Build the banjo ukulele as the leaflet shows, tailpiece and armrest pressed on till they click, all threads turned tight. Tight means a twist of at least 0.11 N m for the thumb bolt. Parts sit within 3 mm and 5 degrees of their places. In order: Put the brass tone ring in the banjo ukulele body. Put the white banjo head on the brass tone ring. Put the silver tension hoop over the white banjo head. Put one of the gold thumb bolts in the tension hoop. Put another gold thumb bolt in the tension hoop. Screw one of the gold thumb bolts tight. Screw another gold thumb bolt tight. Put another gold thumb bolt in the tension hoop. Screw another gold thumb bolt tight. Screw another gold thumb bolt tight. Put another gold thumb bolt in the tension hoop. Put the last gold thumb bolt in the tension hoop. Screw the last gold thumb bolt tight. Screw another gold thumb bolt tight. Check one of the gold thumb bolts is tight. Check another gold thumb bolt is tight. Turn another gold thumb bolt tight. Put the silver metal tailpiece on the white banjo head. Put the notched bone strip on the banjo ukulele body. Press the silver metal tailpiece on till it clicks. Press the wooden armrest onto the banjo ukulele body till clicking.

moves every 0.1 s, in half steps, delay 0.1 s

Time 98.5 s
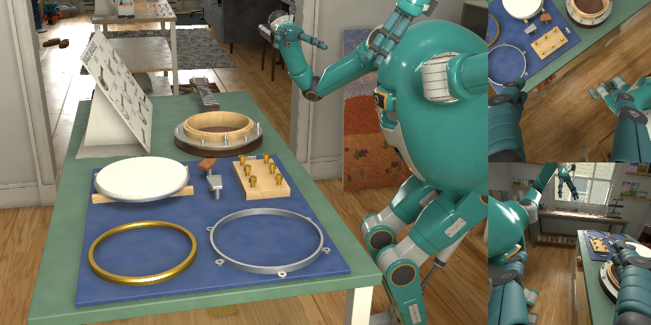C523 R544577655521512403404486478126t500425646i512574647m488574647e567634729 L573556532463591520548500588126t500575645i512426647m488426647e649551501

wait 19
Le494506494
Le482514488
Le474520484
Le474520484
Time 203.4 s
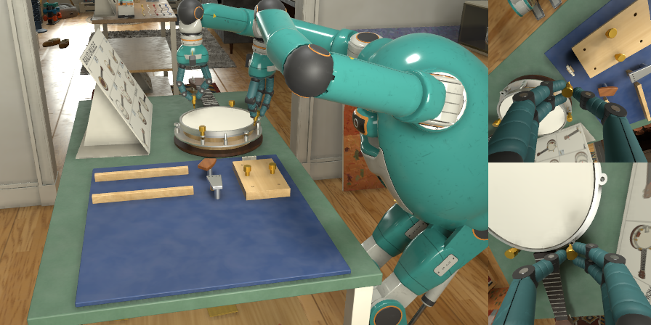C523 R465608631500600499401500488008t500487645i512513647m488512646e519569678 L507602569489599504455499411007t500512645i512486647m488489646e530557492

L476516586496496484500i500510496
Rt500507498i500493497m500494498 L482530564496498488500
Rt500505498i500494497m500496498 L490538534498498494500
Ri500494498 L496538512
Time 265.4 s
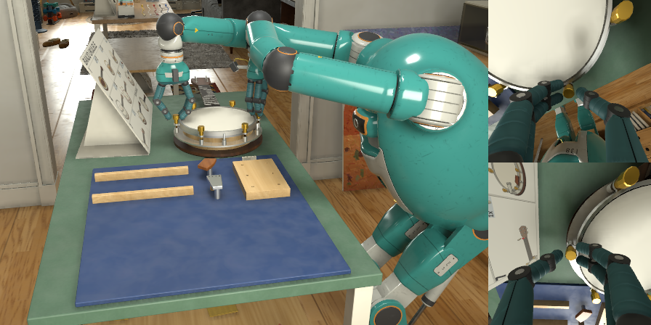C523 R453614603499600498593501537019t500481646i512518646m488517647e510571650 L511616614501600500528500596018t500518646i512483647m488483647e522568541

R500500498500390500500 L498500500500390500500
R502500498500390500500 L498500500500390500500
R502500500500390500500 L500500500498390500500
R502500502500390500500 L500500498498390500500
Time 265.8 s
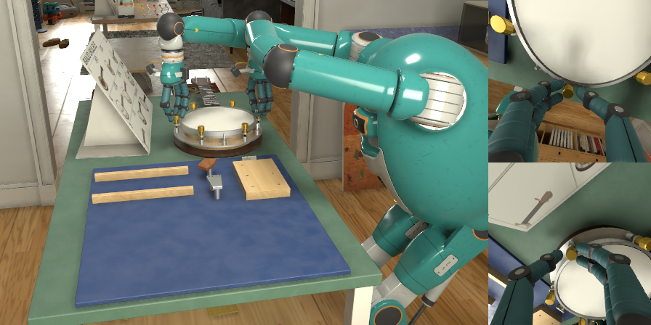C523 R454614602499600498534502594019t500481646i512518646m488517647e510571650 L510616614501600501447500585018t500518646i512483647m488483647e522566540

R502500500500390500500 L500500498500390500500
R502500500500390500500 L500498498500390502500
R502500500500388500500t500505500i500496500m500496500 L500498498500388500500t500495500i500505500m500505500
R500500502500390500500m500495500 L500500500500388500500t500494500m500506500
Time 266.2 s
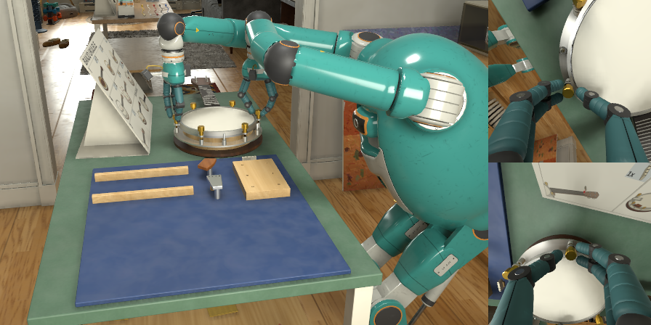C523 R454614603499600498454501589019t500481646i512518646m488517647e510571650 L510616613500600500402500518018t500518646i512483647m488483647e523564540

R500500502500390500500t500505500i500496500m500495500 L500502500500390500500t500498499i500501499m500502499
R500500502500388500500t500502499i500499500m500499499 L500500498500390500500t500495498i500504499m500504499
R500500502500396502500t500505498i500498499m500497499 L502500498500396500500t500491496i500506497m500506497
R500500502500436502500t500510495i500494497m500494497 L502500500500436500500t500487495i500510497m500509497
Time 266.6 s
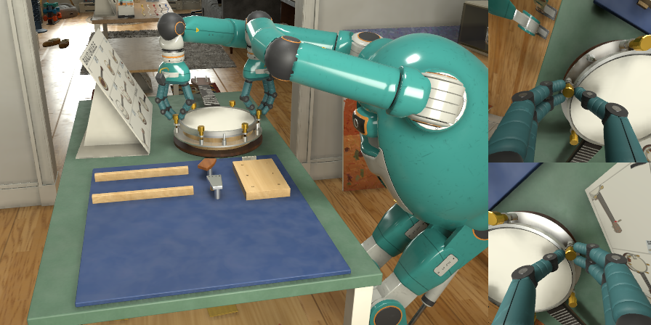C523 R454614603500600498403500525012t500485646i512514646m488513647e510571651 L510616613500600500421500439011t500515645i512486646m488487646e523562539

R500500502500478500500t500513494i500492497m500492497 L500500500500478500500m500509496
Lt500490496i500507498m500507498
Rt500512495m500492497 Lt500492497i500506498m500506498
R498500500500508500500 L500500502500508500500i500505498m500505498
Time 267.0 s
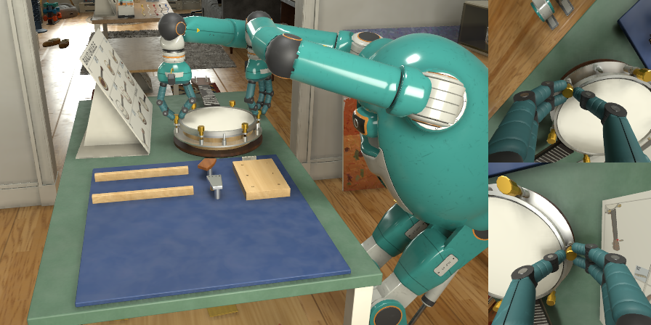C523 R454614603499600498400499496008t500487645i512511645m488512646e510571651 L510616613500600500441500419007t500513645i512488646m488488646e523561539

R498500500500548500500 L500500502500546500500
R498500500500590500500 L500500500500588500500
R498500498500608500500 L500500502500606500500t500492497
R498498498500612500500 L500500502500610500500i500506498
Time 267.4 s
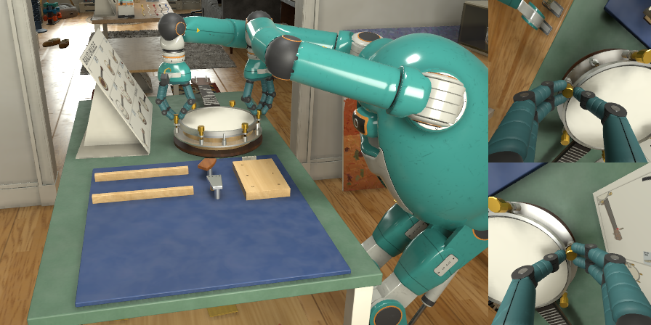C523 R454614603499600498404500529008t500487645i512511645m488512646e510571651 L510616613500600500418500443008t500513645i512487646m488488646e523562539

R498498500500614500500 L500500502500612500500t500491496i500507498m500506498
R498500500500612500500 L500500502500612500500t500489495i500508497m500507497
R498500500500610500500 L500500500500610500500m500508497
R498500500500612500500 L500498500500610500500
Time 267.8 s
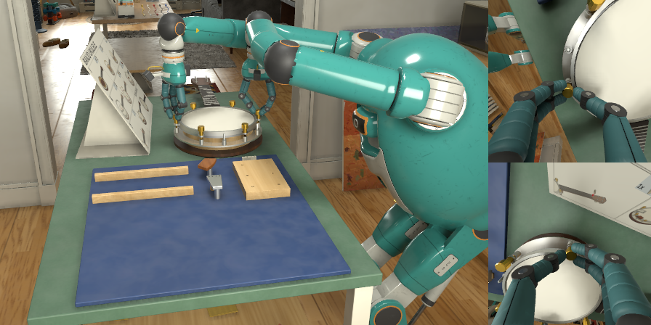C523 R454614603499600499467501595007t500487645i512511645m488512646e510571650 L510616613500600501406500533007t500513645i512488646m488489646e523565540

R498500500500612500500 L502498500500610500500
R500498500500610500500 L502500500500610500500
R500498500500610500500 L500498500500610500500
R500498500498610500500 L500498498500612500500
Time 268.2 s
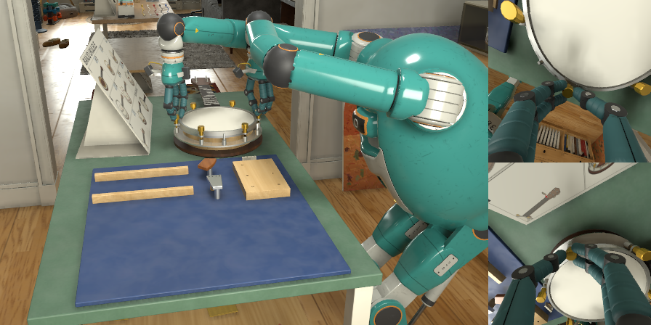C523 R454614603499600499539502592007t500487645i512511645m488512646e510571650 L511616614501600501451500587007t500513645i512488646m488489646e522567540

R500498500498610500500 L500498498500612500500
R500500500500610500500 L500498498500610502500
R500500500500612498500 L500498498500610502500
R500498500500612500500 L500498496500610500500
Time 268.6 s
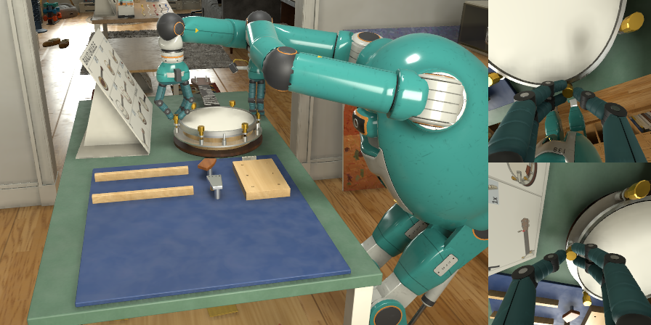C523 R453614603499600498594502533007t500487645i512511645m488512646e510571650 L511616614500600500533500595007t500513645i512488646m488489646e522568541

R502498500500610500500 L498498496500610500500
R502498500500610500500 L498498496500610500500
R502498500500610500500 L498498498500610500500
R502498500500610500500 L498498498500610500500
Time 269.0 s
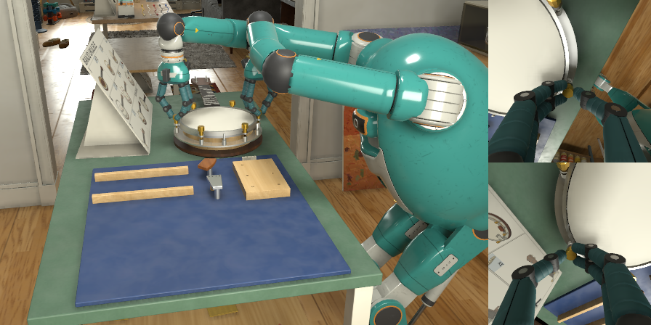C523 R453614603499600499588500452007t500487645i512511645m488512646e510571651 L511616613500600500592500540007t500513645i512488646m488489646e522570540

R502498500498610500500e500492504 L498498498500610500500
R502498498498612500500t500508497i500495498m500494498 L498498498500612500500t500492497i500505498m500505498
R502498498500612500500t500503499i500498499m500498499 L498498498500612500500t500497499i500502499m500502499
R500498498500604500500t500499500i500501500m500501500 L498498498500604500500t500501500i500499500m500499500
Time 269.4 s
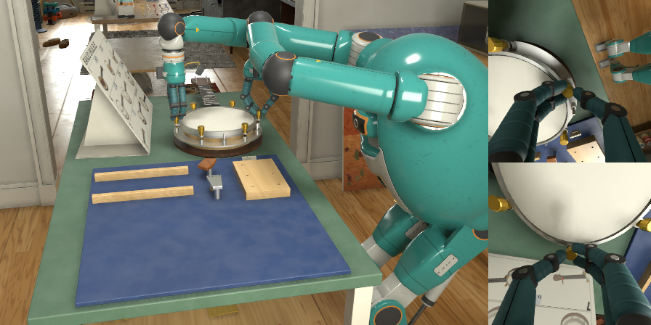C523 R454614604499600498523498403008t500487645i512511645m488512646e510570651 L511616613500600500591499458007t500513645i512488646m488489646e522571540

R500498498500568500500t500498500i500503500m500502500 L498498498500568500500t500502500i500498500m500498500
R500500500500520500500t500498499i500503500m500503500 L498498500500520500500t500503500i500497500m500497500
R500500500500460500500 L500500500500460500500m500497500
R498500502500414500500 L502500500500414500500t500502500i500498500
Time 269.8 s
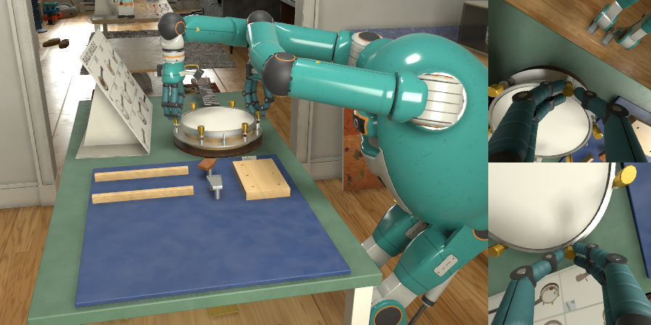C523 R454614603499600498474498403013t500484645i512513645m488514646e510570651 L511616613500600500560500420012t500516646i512486646m488487646e522571540

R498500502500394500500 L502500502500394500500m500498500
R498502500500390500500i500501500 L500500502500390500500m500498500
R498502498500388500500 L500500502500388500500i500499500
R498500498502388500500t500499501i500502501m500501501 L500500502500388500500t500501500i500499500m500498500
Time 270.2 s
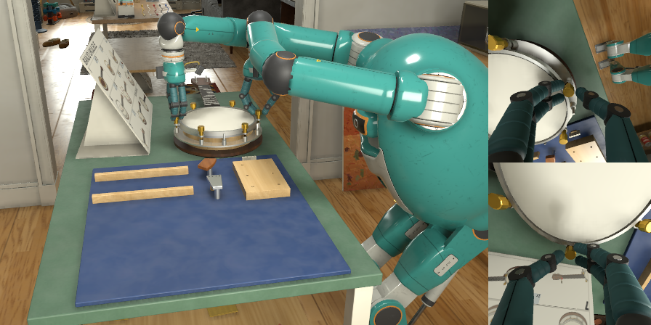C523 R454614603499600498545499411014t500483644i512514645m488516646e510571651 L511616613501600500598499480016t500518646i512484646m488484646e522570540

R500500498502390500500 L500500502500390502500
R500500498500390500500t500499501i500502501m500501500 L500500502500390502500
R500500498500388500500m500501500 L498500502500388500500
R500500498500388502500t500499500 L498500500500388500500
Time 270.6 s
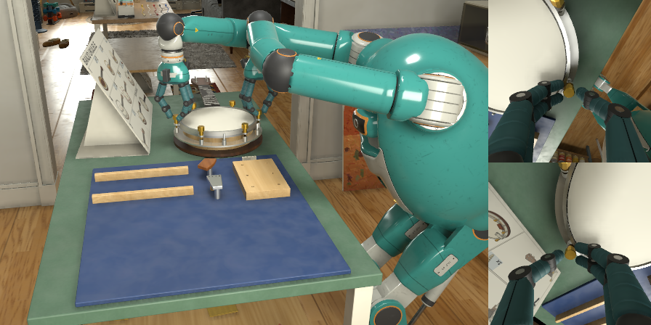C523 R453614603500600498596500473017t500482645i512516646m488517647e510571650 L511616613500600500580500559018t500519646i512483646m488483646e522569541

R500498498500390502500i500501500 L498500500500390500500
R500498500500390500500 L498500500500390500500
R500500500500390500500 L498500500500390500500
R500500498500390500500 L498500500500390502500
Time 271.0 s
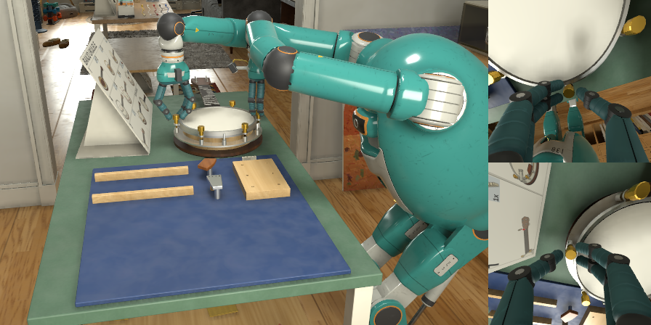C523 R454614603499600498584502554018t500482645i512517646m488517647e510571650 L511616614501600500510500600019t500519646i512483646m488483646e522568541

R502500498500390500500 L498500500500388502500
R502500500500388500500 L500500500500388500500
R502500502500388500500 L500500498500390500500
R502500500500390500500 L498500498500390500500
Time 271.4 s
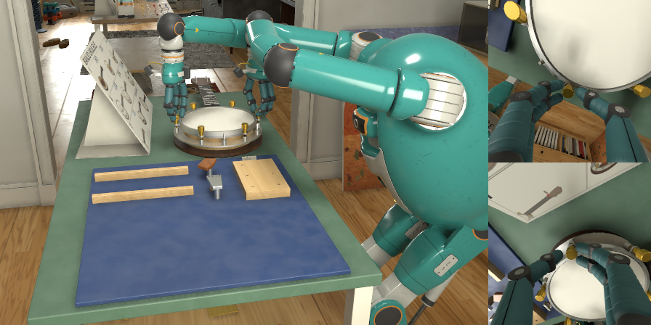C523 R454614602499600498517502599018t500481645i512517646m488517647e510571650 L510616614500600500432500574019t500519646i512483646m488483646e522566540

R502500500500390500500 L500500498500390500500
R502500500500388502500t500504500i500497500m500496500 L500500498500390500500t500496500i500504500m500503500
R500500502500390502500t500505500i500496500m500495500 L500500498500390500500t500495500i500505500m500504500
R500502502500390500500m500495500 L500500500500388500500t500495500
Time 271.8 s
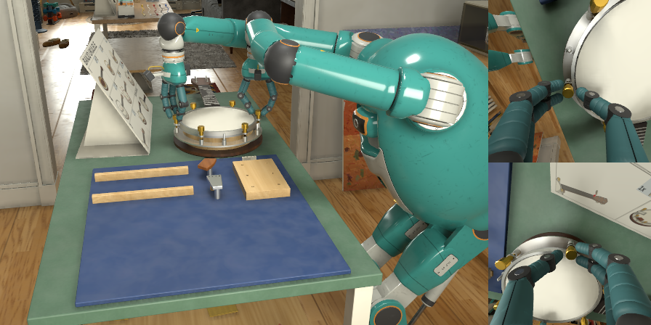C523 R454614603499600498438501578017t500482645i512517646m488517647e510571651 L510616613500600500400500500018t500518646i512483646m488483646e523564540

R500502502500390500500t500501500i500499500m500499500 L500500500500388500500i500503500m500504500
R500500502500396500500t500505498i500497499m500497499 L502500498500396500500t500496498i500502499m500502499
R500500502500434500500t500510496i500494498m500494497 L502500498500436500500t500491496i500506497m500505498
R500500500t500512494i500492497m500491496 L500500500500478500500t500488494i500509496m500508497
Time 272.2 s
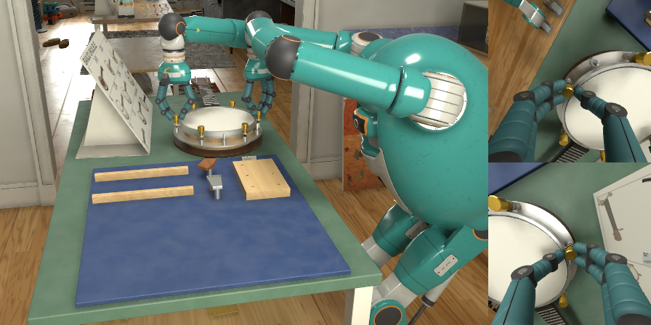C523 R454614603499600498400499509011t500485646i512514646m488513647e510571651 L510616613500600500432500427010t500514646i512487647m488486646e523561539

Rt500509496i500495498m500494497 Lt500490496i500507498m500506498
Rt500508497m500494498 Lt500492497i500505498
R500498500500508500500t500510496i500494498m500493498 L500498502500508500500
R500498498500546500500t500508497i500496499m500494498 L500498502500546500500
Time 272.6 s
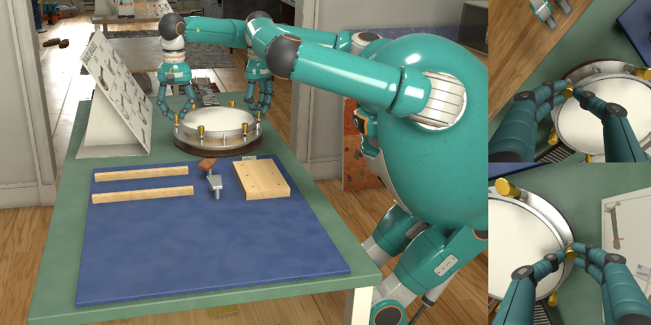C523 R454614603499600498400499499008t500486645i512512646m488512646e510571651 L510617613500600500439500421008t500513645i512488646m488487646e523561539

R498498498500588500500 L500498502500588500500
R498498498500606500500 L500498502500606500500
R500500498500610500500t500510496i500495498m500493497 L500498502500610500500i500506498
R498500498500612500500t500511496i500494498m500492497 L502498502500612500500t500490496i500507498m500506498
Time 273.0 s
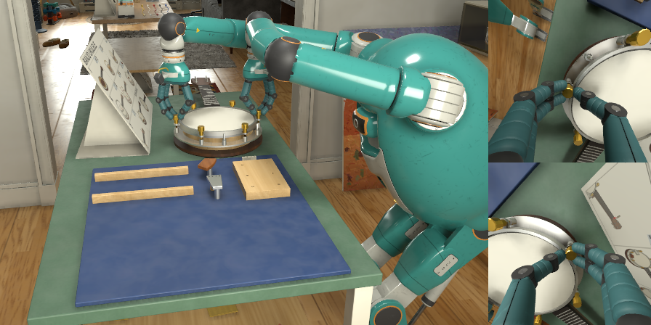C523 R454614603499600498414500551008t500486645i512511646m488512646e510571651 L510616613500600500407500463008t500513645i512488646m488487646e523563540

R498498498500610500500t500512495i500493497m500491497 L502498502500612500500t500489495i500508497m500507497
R498498500500610500500 L502498502500610498500t500488495
R498500500500612500500m500490496 L502498500500610498500
R498500500500612500500 L502498500500612500500
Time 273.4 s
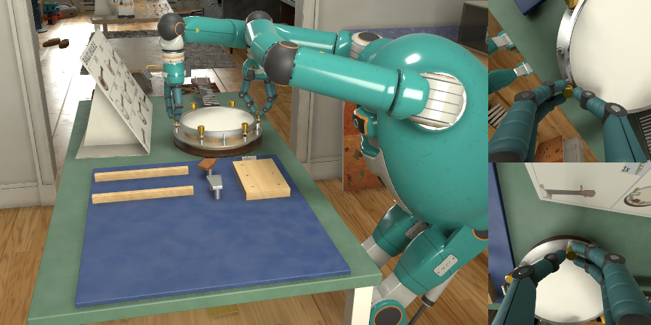C523 R454614603499600498480501598008t500487645i512511646m488512646e510571650 L510616613501600500411500545007t500513645i512489646m488488646e523565540

R500498500500610500500 L504498500500612500500
R500498500500610500500 L504498500500610500500
R500498502500610500500 L504498498500610500500
R500498500498612500500 L504498498500610500500
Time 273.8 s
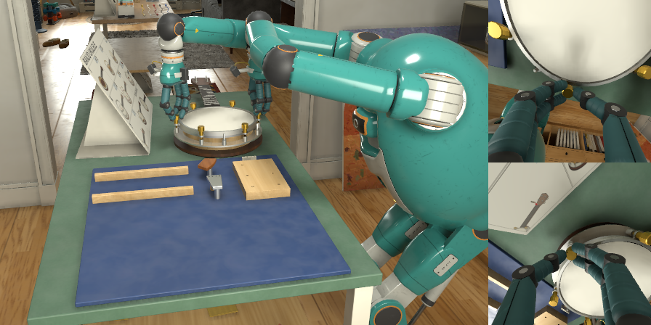C523 R453614603499600499559502581007t500487645i512511646m488512646e510571650 L511617614501600500473500596007t500513645i512489646m488488646e522567541

R500498500498612500500 L502498498500610500500
R500498500500610500500 L502498496500612500500
R500498500500610498500 L502498496500612500500
R502498500500610500500 L502498496500610500500
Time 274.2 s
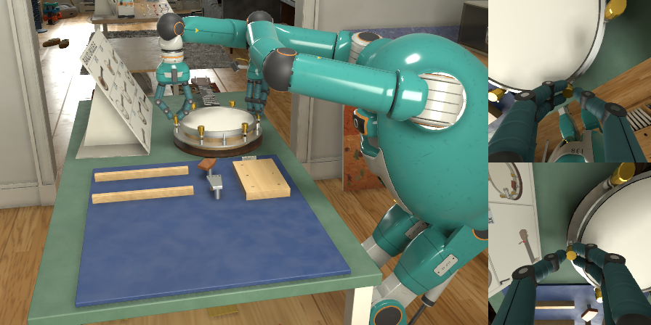C523 R453614603499600498599501510007t500487645i512511646m488512646e510571650 L511617614500600500554499584007t500513645i512489646m488488646e522569540

R502498500500610500500 L500498496500610500500
R502498500500612500500 L500498496500610500500
R502498500500604500500 L500498496500604500500
R500498500500564500500 L500498496500566500500
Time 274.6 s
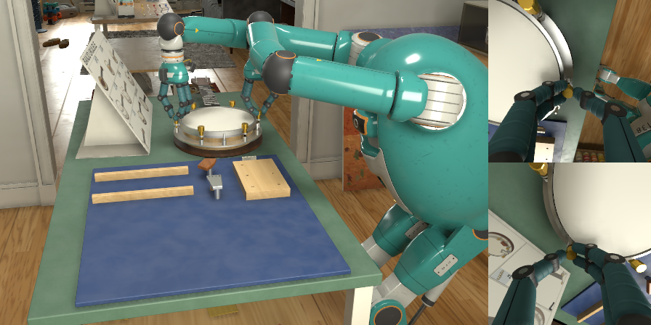C523 R454614604499600498574500433008t500487645i512511646m488512646e510571651 L512617613500600500598499517007t500513645i512489646m488488646e522570540

R500498498500522500500t500510496i500494498m500492497
R500498498500504500500t500508497i500495499m500493498 L498498498
Rt500510496i500494498m500492497
R500498498500508500500t500512495i500492497m500490497 L498498498500506500500i500509497m500508497
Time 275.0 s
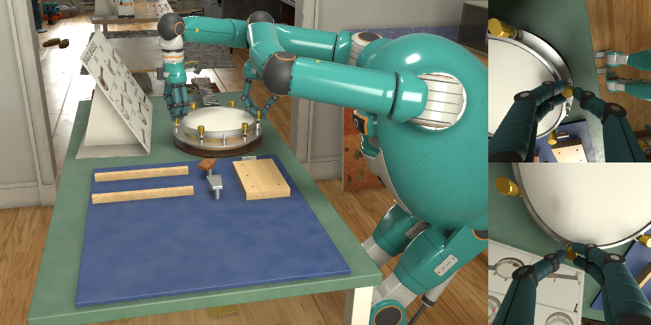C523 R454614604499600499552499415008t500487645i512511646m488512646e510571651 L512617613501600500599500488007t500513645i512489646m488488646e522571540

R500500498500546500500t500508497i500496498m500494498 L498498498500546500500t500488495
R500498500500586500500t500507497m500495498e502494502 L498498498500586500500t500490496i500507498m500506498
R500498500500606500500t500502499i500499499m500499499 L498498498500606500500t500497499i500502499m500502499
R500500500500604500500t500499500i500501500m500501500 L498498498500604500500t500501500i500499500m500499500
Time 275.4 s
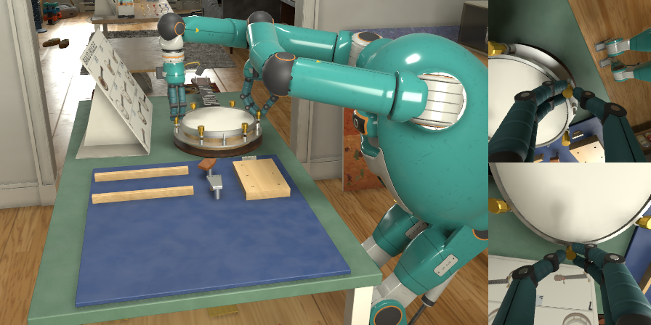C523 R454614604499600499521499402008t500486645i512511646m488512647e510571651 L512617613501600500590500456007t500513645i512489646m488488646e522571540

R500500500498568500500t500498500i500502500m500502500 L498498498500568500500t500502500i500498500m500498500
R500500500498522500500t500497500i500504500m500503500 L500498500500520500500t500503500i500497500m500496500
R500500500500462500500m500504500 L500500502500460500500m500497500e502482500
R498500500502414500500m500503500 L502500502500414500500m500498500e504466498
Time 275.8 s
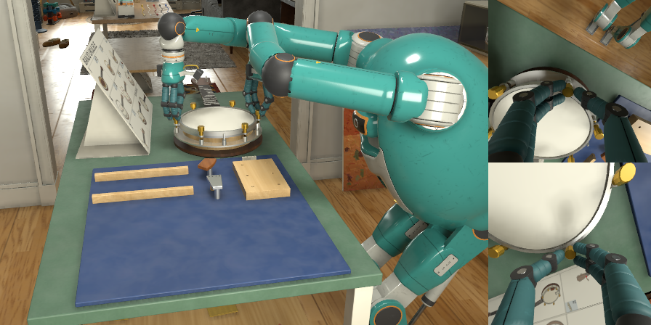C523 R454614603499600498472498404013t500484646i512514646m488514646e510571652 L511616613501600500558500419012t500515646i512486647m488486646e522571540

R498500498500392500500m500502500 L500500500500394500500t500502500i500498500
R500500498500390500500t500499500i500502501 L500500502500390500500i500498500
R500502498500390500500m500501500 L500502502500388500500
R498500498500388500500 L500500502500390500500m500499501
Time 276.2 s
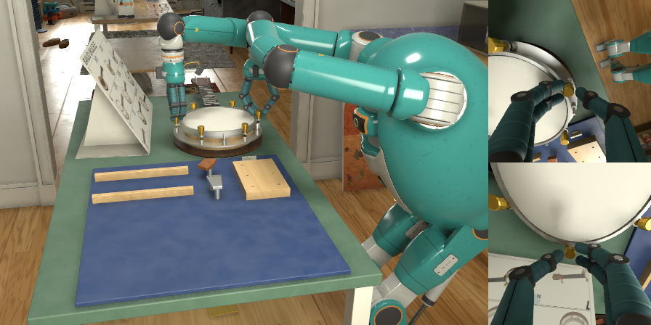C523 R454614603499600498543498410017t500482646i512516646m488517647e510571651 L511616613501600500598500478016t500518646i512484646m488484646e522567540

R498500498500388500500 L500500502500390500500i500499500
R500498498500390502500 L500500502500388500500
R500500500500390502500 L500500500500388500500
R500500500500390502500 L498498500500390500500
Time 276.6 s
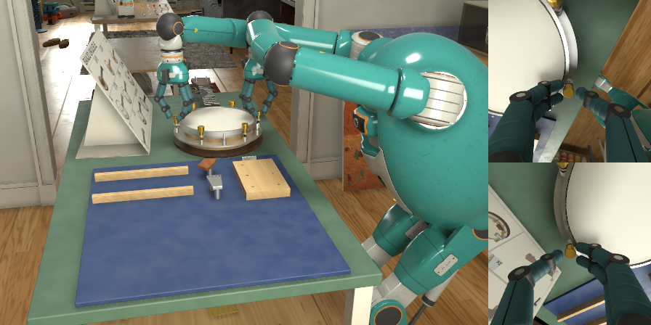C523 R453614603499600498596500471018t500482646i512517647m488517647e510571650 L511616614501600500582499558018t500518646i512483647m488483647e523565540

R502500500502390500500 L498498500500390500500
R502500500502390500500 L498500500500390500500
R502500500500388500500 L500502500500390500500
R500500500500388500500 L500500498498390500500
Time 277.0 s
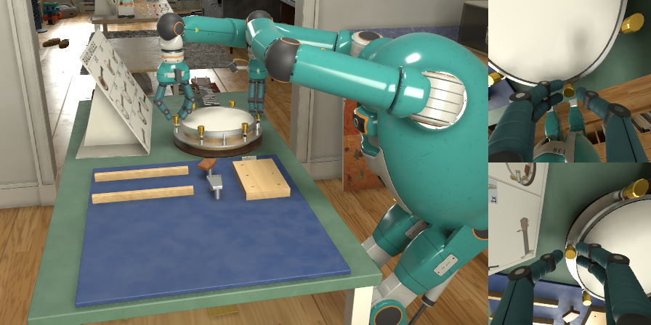C523 R454614603499600499586501551018t500482646i512517647m488517647e510571650 L511616613501600501512499599018t500518646i512483647m488483647e523563540

R500500500500390500500 L500498498498390500500
R502500500500390500500 L498500500500388500500
R502500500500390500500 L498500500500388500500
R500500502500390500500 L500500498500390500500e506476500
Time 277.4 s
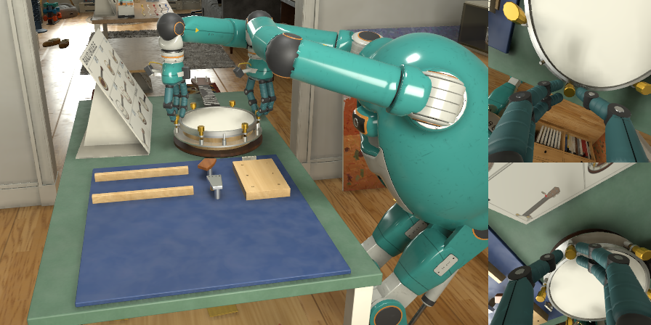C523 R454614603500600499519501598018t500482646i512517647m488517647e510571650 L511616613501600500435500576018t500518646i512483647m488483647e524560540

R500500502500390500500 L502500498500390502500
R500498502498388502500 L502500498500388500500
R500498500498388500500 L502500498500390500500
R500502502500390500500t500504500i500496500m500496500 L500500500500390500500t500495500i500504500m500505500
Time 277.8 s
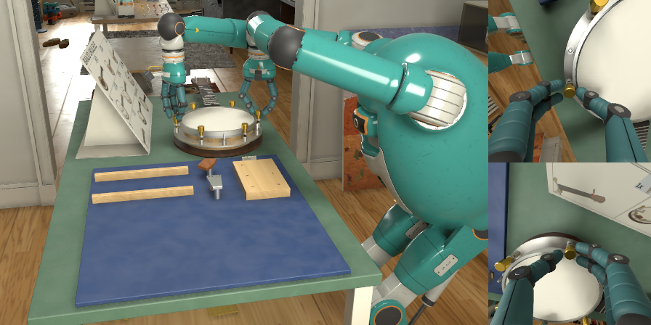C523 R454613603499600498440501580018t500482646i512517647m488517647e510571651 L511616613500600500400500502018t500518646i512483647m488483647e525556539

R500502500500390500500t500505500i500495500m500495500 L500500500500390500500i500505500
R500500502500390500500t500505500i500495500m500495500 L502500500500390500500t500498500i500505500m500505500
R500500502500390502500t500503498i500498499m500499499 L504500500500390500500t500497498i500501499m500502499
R498500502500404502500t500509496i500495498m500495498 L502500500500404500500t500490495i500505497m500506497
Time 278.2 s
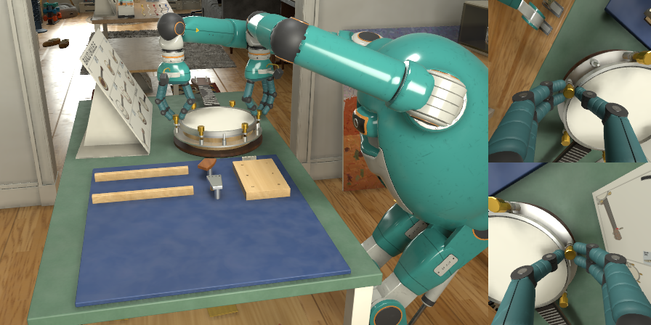C523 R454614603500600498400500510012t500484646i512513647m488513647e510571651 L511616613500600500431500428012t500516646i512487647m488486647e526552540

R498500500500478500500t500517491i500488494m500489494 L500498500500478500500t500481491i500511495m500513494
R500498500500556500500t500524487i500482491m500483492 L500498500500556498500t500475487i500516493m500519491
R500498498500594500500m500486493 L500498502500594498500m500519491
R500498498500604500500t500524487i500483492 L500498504500604500500t500477488i500510496m500521490
